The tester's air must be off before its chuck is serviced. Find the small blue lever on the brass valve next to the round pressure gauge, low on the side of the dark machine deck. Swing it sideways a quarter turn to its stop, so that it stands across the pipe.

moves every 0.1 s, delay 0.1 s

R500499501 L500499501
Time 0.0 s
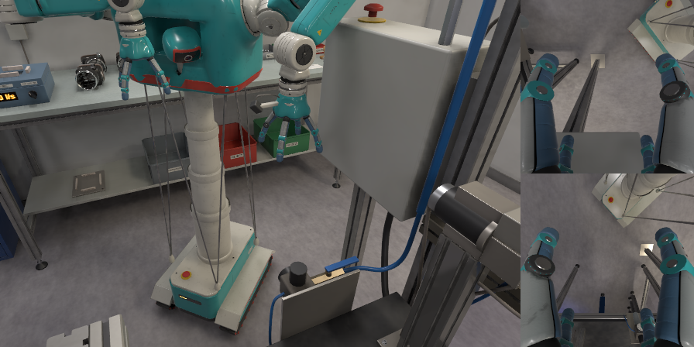C532 R425571467501600500593499463126t500427623i572500623m500572623r428500623e353522478 L520595430501600500407501537126t500573623i573500623m500427623r427500623e561491463

R500496501 L500496501
R500490501e500496500 L500490500e501493500
R500483500e501490500 L501483501e501485500
R501477501e501485500 L501476501e503482502
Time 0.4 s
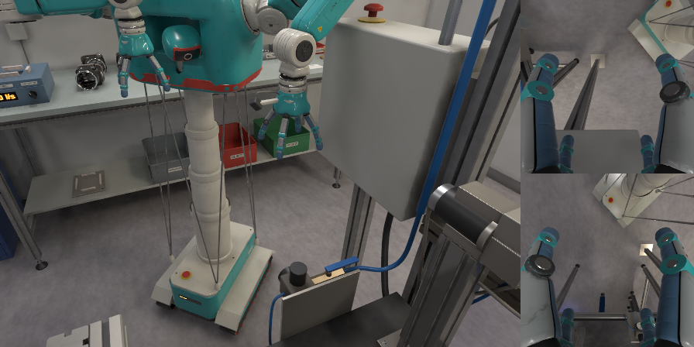C532 R425568467501600500593499463126t500427623i572500623m500572623r428500623e353521478 L520592430501600500407501537126t500573623i573500623m500427623r427500623e561490463

R500475501e501483500 L500475501e505482503
R500476501e501482500 L500476501e503481501
R501477501e501482500 L501477501e500479500
R501478501e501482500 L500478500e500479500
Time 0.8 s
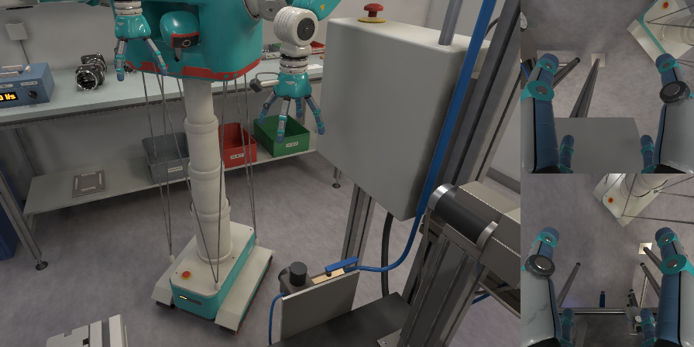C532 R425558467501600500593499463126t500427623i572500623m500572623r428500623e354514478 L520582430501600500407501537126t500573623i573500623m500427623r427500623e563482464

R500479501e500483500 L500479500e500480500
R500480500e500484500 L501479501e500481500
R500480501e500484500 L500479501e500480500
R500483501e500486500 L500483501e497480497
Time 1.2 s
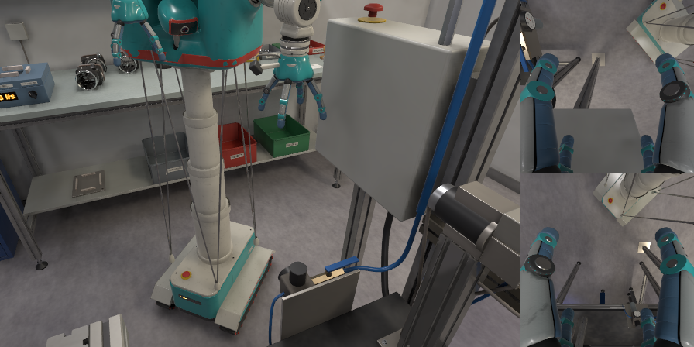C532 R425549467501600500593499463126t500427623i572500623m500572623r428500623e354506478 L520573430501600500407501537126t500573623i573500623m500427623r427500623e563473464

R500491501e500492500 L500491501e495485495
Re500499500
hold
R501498500
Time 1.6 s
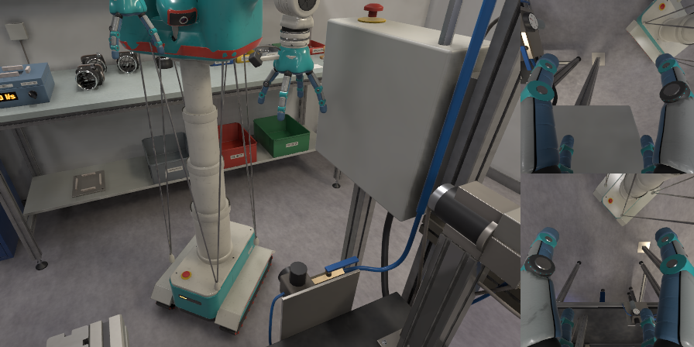C532 R425546467501600500593499463126t500427623i572500623m500572623r428500623e354502478 L520570430501600500407501537126t500573623i573500623m500427623r427500623e561467463

hold
hold
R500498501 L501498500
L502497499
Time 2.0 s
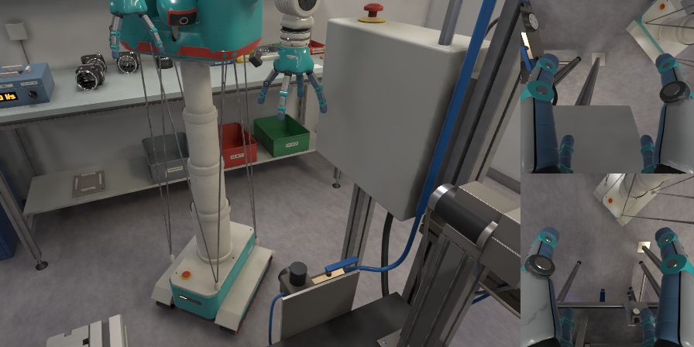C532 R425546467501600500593499463126t500427623i572500623m500572623r428500623e354503478 L520570430501600500407501537126t500573623i573500623m500427623r427500623e562468463

L503495497499500499500
L505492496498499499500
L506489494498499499500
L507487493498499498500
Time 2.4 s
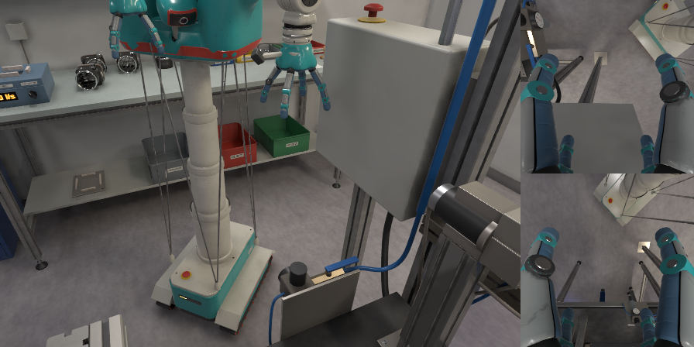C532 R425546467501600500593499463126t500427623i572500623m500572623r428500623e354502478 L521568428502600499407502537126t500573623i573500623m500427623r427500623e563468464

L508486492
L509484492499499498500
L509483492498499498500
L509482492e510506508
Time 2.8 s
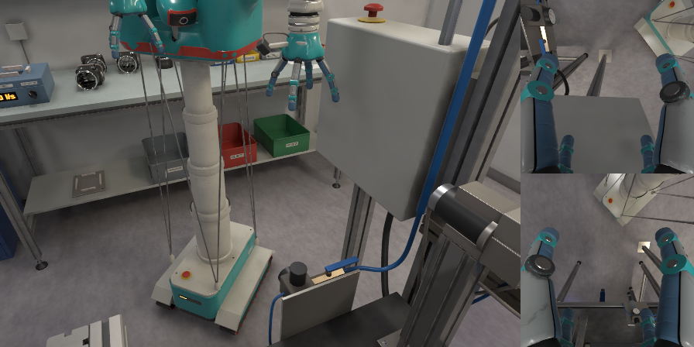C532 R425546467501600500593499463126t500427623i572500623m500572623r428500623e354502478 L525562424505600497406505535126t500573623i573500623m500427623r427500623e566469468

L508481492499500499500e512510507
L507481493e511511506
L506482494500501499500e509512504
L504482496501501499500e509514502
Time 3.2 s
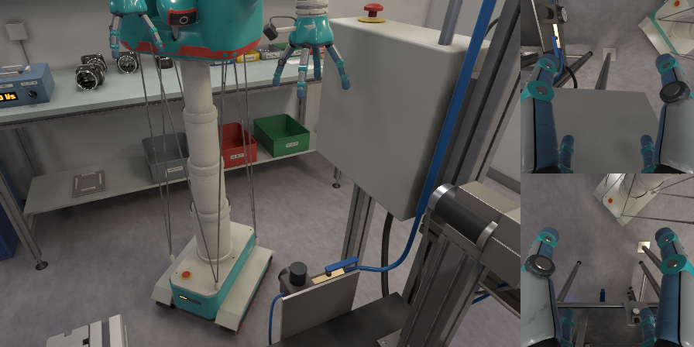C532 R425546467501600500593499463126t500427623i572500623m500572623r428500623e354502478 L528554421506600495407507535126t500573623i573500623m500427623r427500623e571472471

L502482496502502499500e508515500
L500483496502503500500e507515498
L499484498502504500500
L497483498502505500500
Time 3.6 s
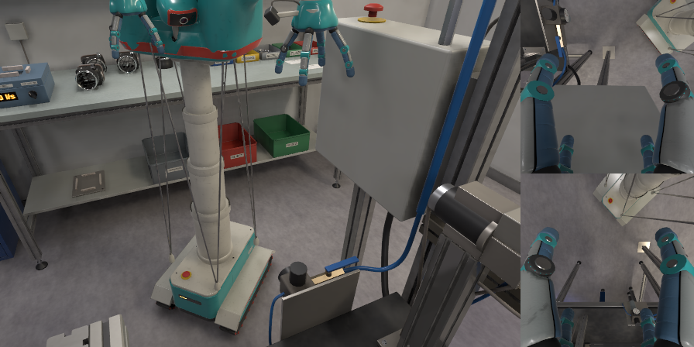C532 R425546467501600500593499463126t500427623i572500623m500572623r428500623e354502478 L528547419506600497408506538126t500573623i573500623m500427623r427500623e574478471

L496484498503505500500e502515491
L495484498503505499500e500513489
L494484498502506499500e498510489
L494485499502506499500e498508490
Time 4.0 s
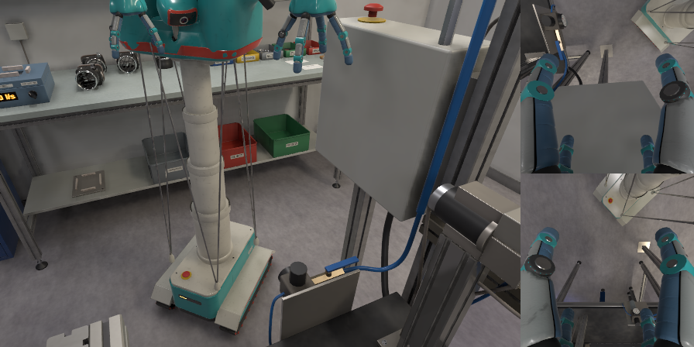C532 R425546467501600500593499463126t500427623i572500623m500572623r428500623e354502478 L526541418506600501411505546126t500573623i573500623m500427623r427500623e575484468

L495486500502506499500e496505490
L495487500502505499500
L495489500501505499500
L496490500501504499500
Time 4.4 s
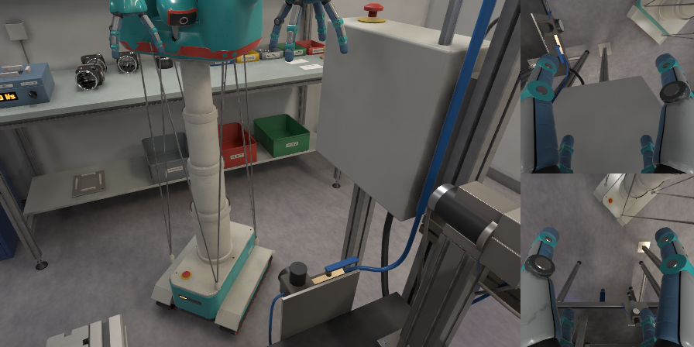C532 R425546467501600500593499463126t500427623i572500623m500572623r428500623e354502478 L524535417508600503415505553126t500573623i573500623m500427623r427500623e574487464

L497492501501503499500e497500495
L498494501501502499500
hold
L500498501
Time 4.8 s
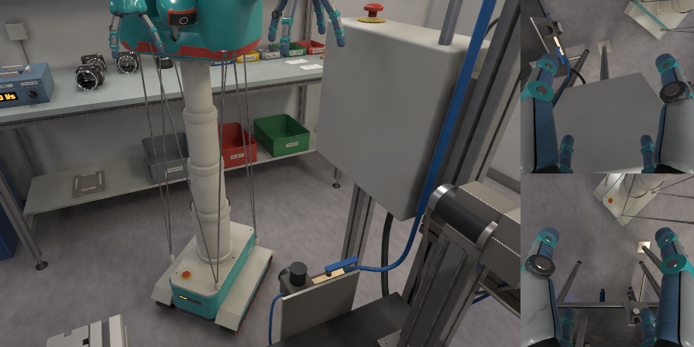C532 R425546467501600500593499463126t500427623i572500623m500572623r428500623e354502478 L523533417510599505418505557126t500573623i573500623m500427623r427500623e573487461

hold
hold
hold
hold
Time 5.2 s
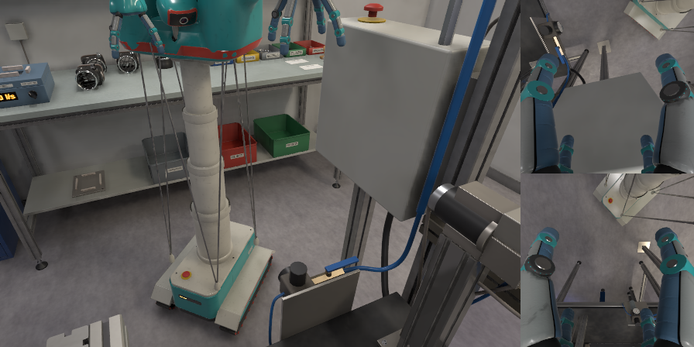C532 R425546467501600500593499463126t500427623i572500623m500572623r428500623e354502478 L523533417510599505418505557126t500573623i573500623m500427623r427500623e573488461

L501498501
hold
L500498501
hold
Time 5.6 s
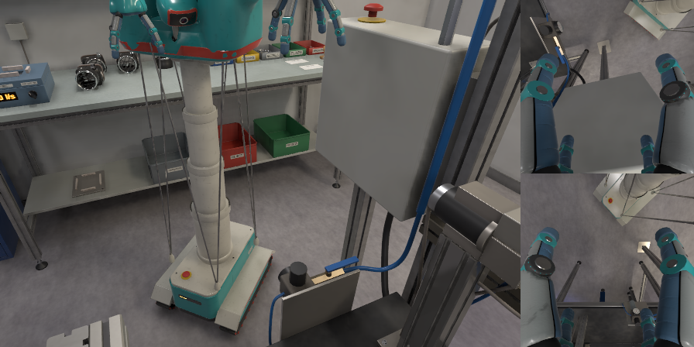C532 R425546467501600500593499463126t500427623i572500623m500572623r428500623e354502478 L523532417510599505418505557126t500573623i573500623m500427623r427500623e573487461

hold
L501497500
L502488499501502498500
L503478496502504497500
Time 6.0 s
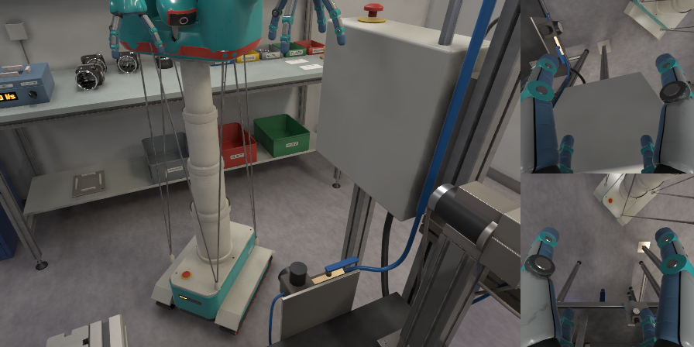C532 R425546467501600500593499463126t500427623i572500623m500572623r428500623e354502478 L523532417510599505418505557126t500573623i573500623m500427623r427500623e573487461

L501477490503505496500
L499481485503504496500e485504478
L497483482503504496500e483494480
L494486477503505495500e480485481
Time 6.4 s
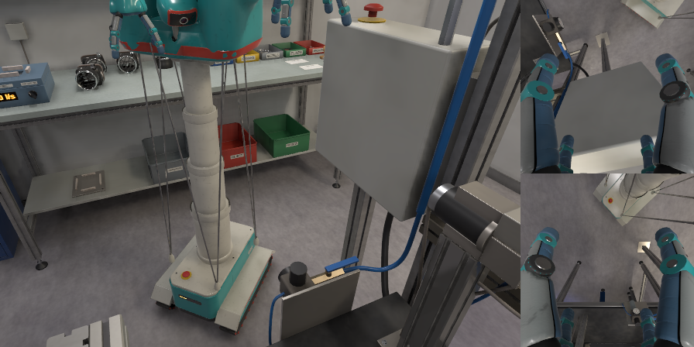C532 R425546467501600500593499463126t500427623i572500623m500572623r428500623e354502478 L523523412516598508422507562126t500573623i573500623m500427623r427500623e568490454

L491492470504506495500e473482477
L489500465505507494500e469485475
L488510463504507494500e467490475
L489519464504506495500e467494477
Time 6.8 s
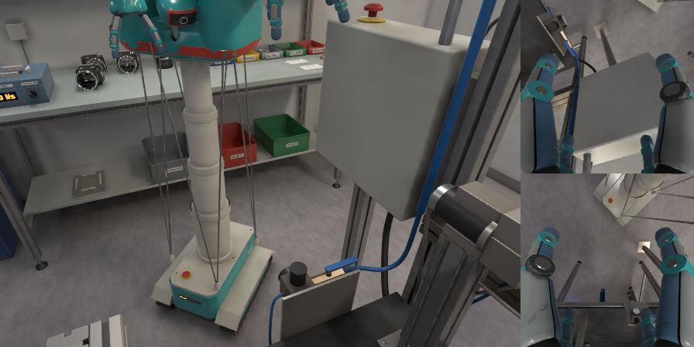C532 R425546467501600500593499463126t500427623i572500623m500572623r428500623e354502478 L520521398525596514429508570126t500573623i573500623m500427623r427500623e557483444

L492525466503505495500e468497479
L495531470502505495500e471503481
L497536473502505496500
L499540477503505496500
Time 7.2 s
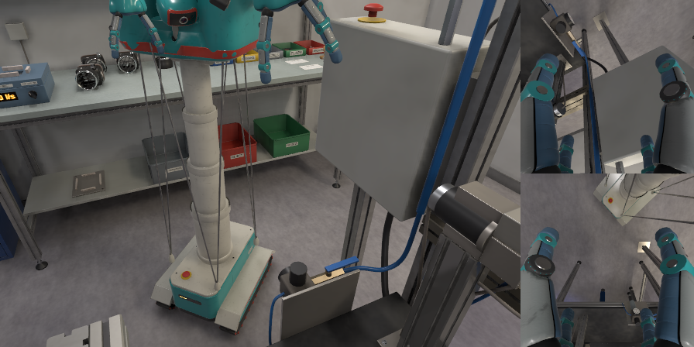C532 R425546467501600500593499463126t500427623i572500623m500572623r428500623e354502478 L517534383533593516435510576126t500573623i573500623m500427623r427500623e543482434

L502543480503505496500
L504545484502504497500
L506547488502503498500
L508548491501503498500
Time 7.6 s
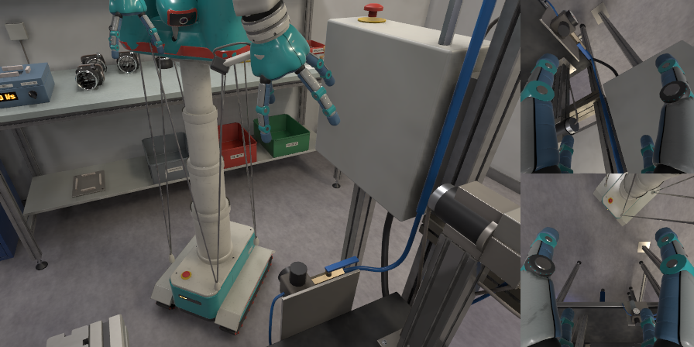C532 R425546467501600500593499463126t500427623i572500623m500572623r428500623e354502478 L518553375539590519441509580126t500573623i573500623m500427623r427500623e534492428

L510548494501503497500
L511548497501503498500
L513548499501502498500
L514549502501502499500
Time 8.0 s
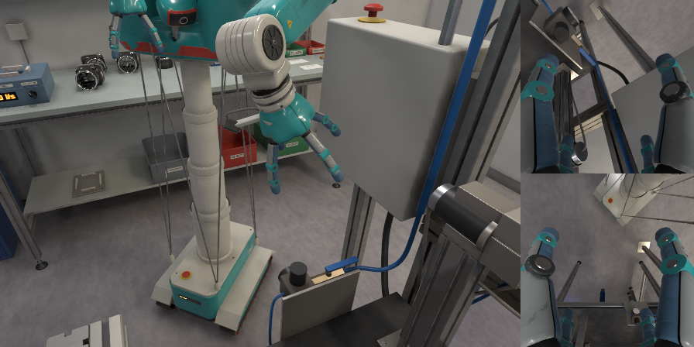C532 R425546467501600500593499463126t500427623i572500623m500572623r428500623e354502478 L522575372543588519445509583126t500573623i573500623m500427623r427500623e529505425

L515549505501502499500
L517548507
L518547510500501499500
L518546512
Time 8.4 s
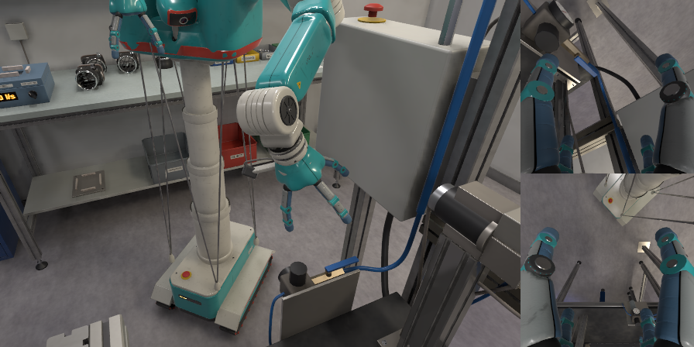C532 R425546467501600500593499463126t500427623i572500623m500572623r428500623e354502478 L530597374545587520447508584126t500573623i573500623m500427623r427500623e527518426

L519545514e501525505
L518542515e501523506
L517536515e502521506
L513528513500500500500
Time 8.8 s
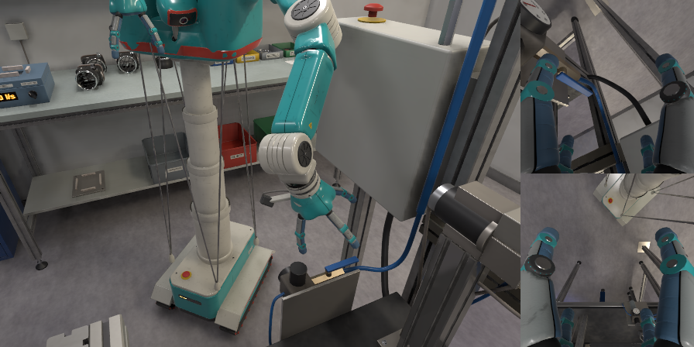C532 R425546467501600500593499463126t500427623i572500623m500572623r428500623e354502478 L538616380545587520447508585126t500573623i573500623m500427623r427500623e528529429

L510519510
L506510506
L503504503
hold
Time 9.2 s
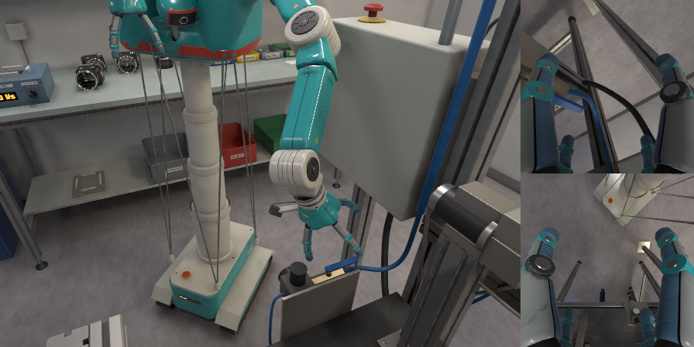C532 R425546467501600500593499463126t500427623i572500623m500572623r428500623e354502478 L541624384546587520447508585126t500573623i573500623m500427623r427500623e528535431

L500498501
hold
L500498501
L501502501499500499500
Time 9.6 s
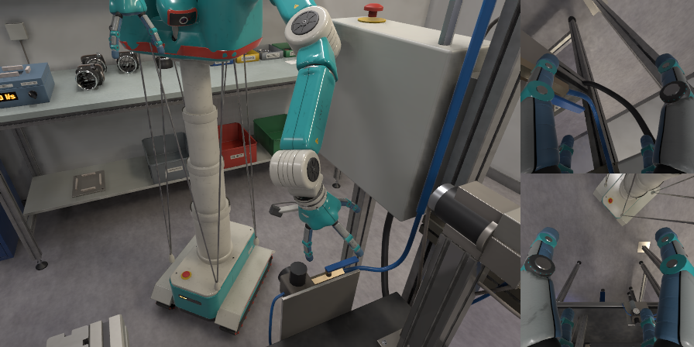C532 R425546467501600500593499463126t500427623i572500623m500572623r428500623e354502478 L541624384546587520447508585126t500573623i573500623m500427623r427500623e528535431

L503509501497500499500
L504517501494500498500
L504522501491499496500
L503524500489500495500
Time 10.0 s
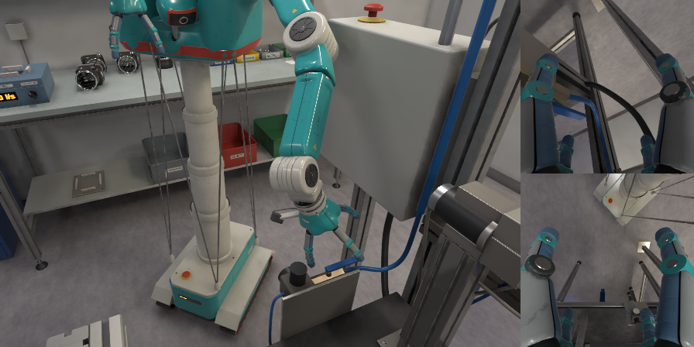C532 R425546467501600500593499463126t500427623i572500623m500572623r428500623e354502478 L543630384548587514447515584126t500573623i573500623m500427623r427500623e528537432

L502523500488500495500
L501517501490500496500
L500510502495500498500
L499503503500500500500
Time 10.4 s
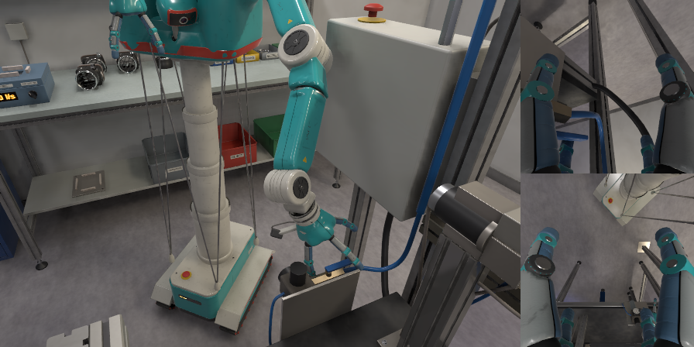C532 R425546467501600500593499463126t500427623i572500623m500572623r428500623e354502478 L543639384554584502449531580126t500573623i573500623m500427623r427500623e525543434

L497497506504499502500
L496493508507499504500
L495493510508498505500
L494493511508497504500m500504502
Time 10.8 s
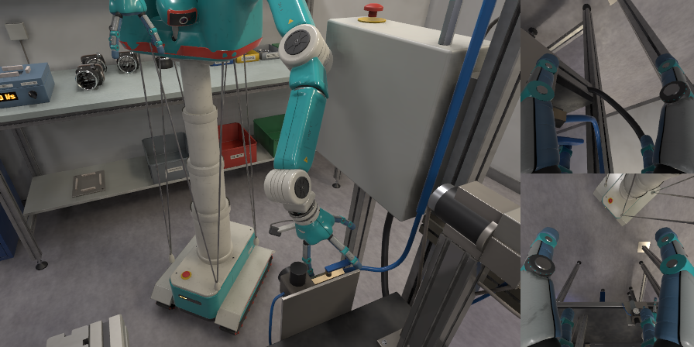C532 R425546466501600500593499463126t500427623i572500623m500572623r428500623e354502478 L542638386550586508447523582126t500573623i573500623m500423621r427500623e526543434

L493492513509497504500m500507503
L491492513508496505500m500509504
L489493513507496506500m500511505
L487494512506496506500m500512505
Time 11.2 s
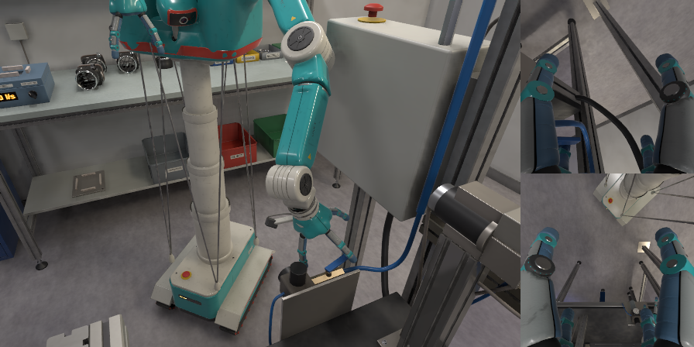C532 R425546467501600500593499463126t500427623i572500623m500572623r428500623e354502478 L539636391544587521441510580126t500573623i573500623m500421620r427500623e527542434

L485494511506495505500m500513505
L484495509505495505500m500514505
L482496507503495505500m500514505
L482497506502495505500m500514505
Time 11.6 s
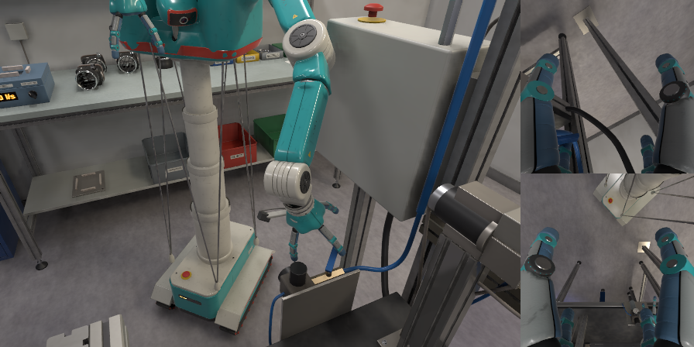C532 R425546467501600500593499463126t500427623i572500623m500572623r428500623e354502478 L533634394535589530435500576126t500573623i573500623m500424622r427500623e527541433

L482497505500495505500
L482497504500495505500m500513505e499496498
L483498502499496504500e497496497
L484499500498497504500e499499498
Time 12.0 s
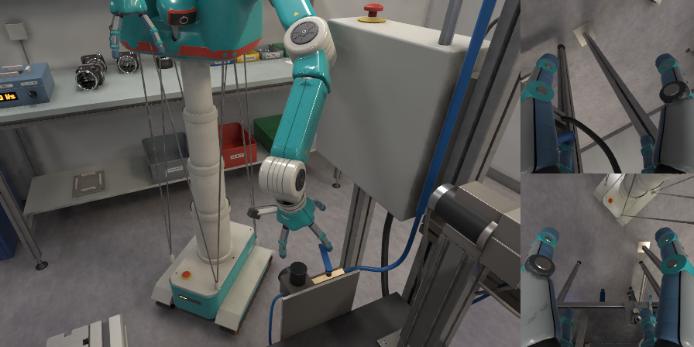C532 R425546467501600500593499463126t500427623i572500623m500572623r428500623e354502478 L526633395527591532430496571126t500573623i573500623m500428623r427500623e527540433

L486499499498497504500
L489499499499497503500m500508503
L491499499499498502500
L492499500499499502500m500506502
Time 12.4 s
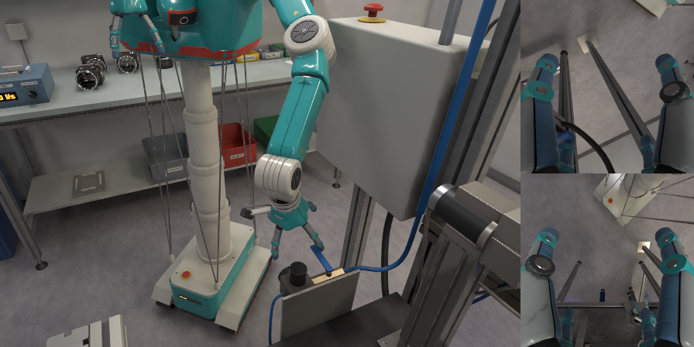C532 R425546467501600500593499463126t500427623i572500623m500572623r428500623e354502478 L522633394523592531426496567126t500573623i573500623m500430624r427500623e527539433

L493499500499500502500m500506502
L493499500m500506502
Lm500506502
Lm500506502
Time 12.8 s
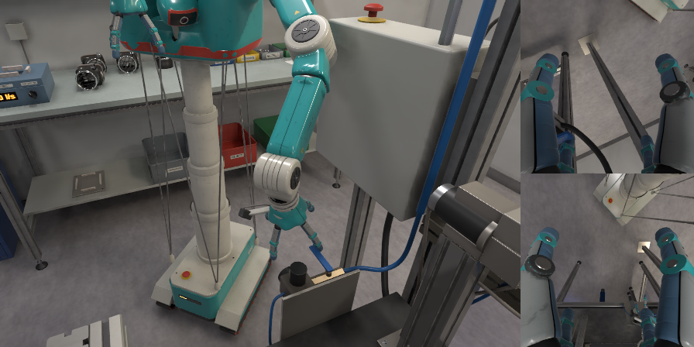C532 R425546467501600500593499463126t500427623i572500623m500572623r428500623e354502478 L521633394521593530425496566126t500573623i573500623m500429624r427500623e528539433

Lm500506502
Lm500506502
L496498499m500506502
L501496499m500505502
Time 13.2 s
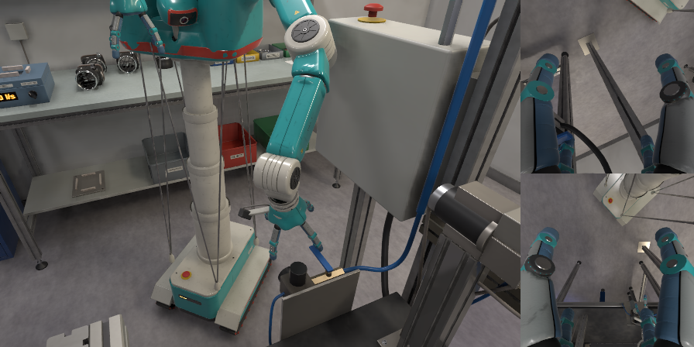C532 R425546467501600500593499463126t500427623i572500623m500572623r428500623e354502478 L521633394521593530425496566126t500573623i573500623m500428624r427500623e528539433

L503489497
L501480492m500503501
L496470487m500501500
L488461486m500497498
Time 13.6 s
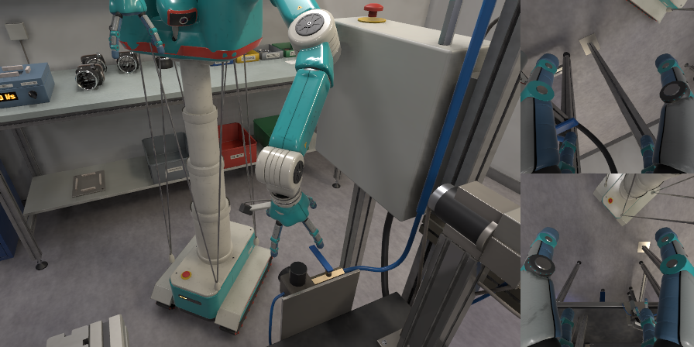C532 R425546467501600500593499463126t500427623i572500623m500572623r428500623e354502478 L521627391521593530426495567126t500573623i573500623m500433625r427500623e529536432

L481457485m500495498
L474459487
L468462490m500497499
L464464492e481482491
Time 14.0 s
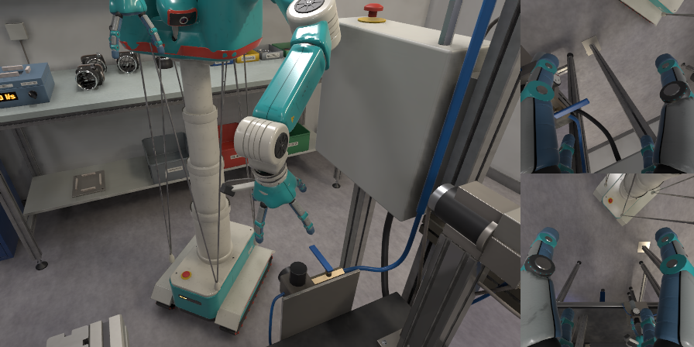C532 R425546467501600500593499463126t500427623i572500623m500572623r428500623e354502478 L512610385521593530426495567126t500573623i573500623m500428624r427500623e528528428

L466469493e480484493
L473477496
L482486499
L492493499
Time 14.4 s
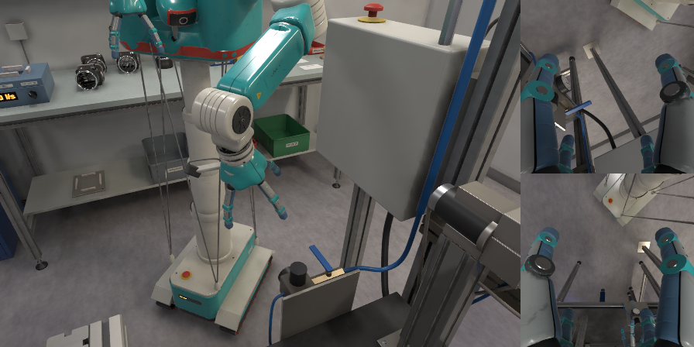C532 R425546467501600500593499463126t500427623i572500623m500572623r428500623e354502478 L498599382521593530426495567126t500573623i573500623m500428623r427500623e520521425

hold
hold
hold
hold
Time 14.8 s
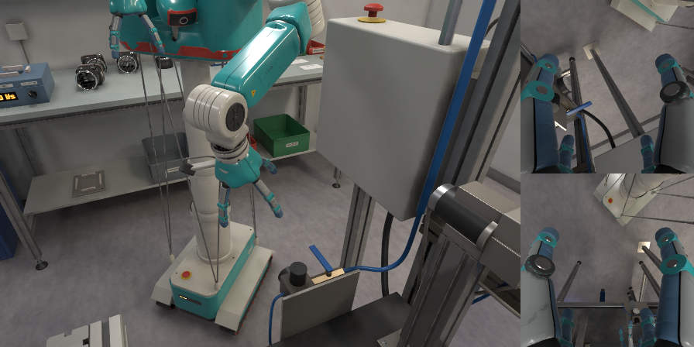C532 R425546467501600500593499463126t500427623i572500623m500572623r428500623e354502478 L497598382521593530426495567126t500573623i573500623m500428623r427500623e518521425

hold
hold
hold
hold
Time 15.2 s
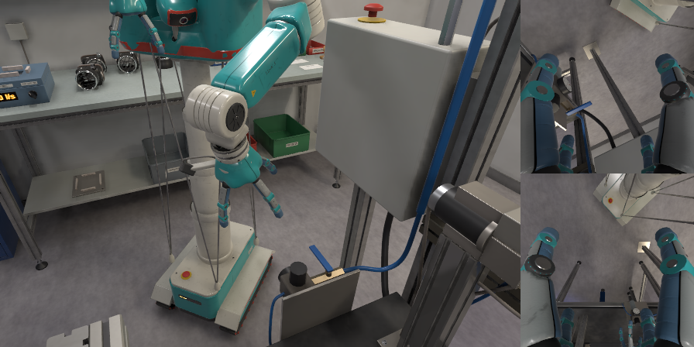C532 R425546467501600500593499463126t500427623i572500623m500572623r428500623e354502478 L497598382521593530426495567126t500573623i573500623m500428623r427500623e518521425

hold
hold
hold
hold
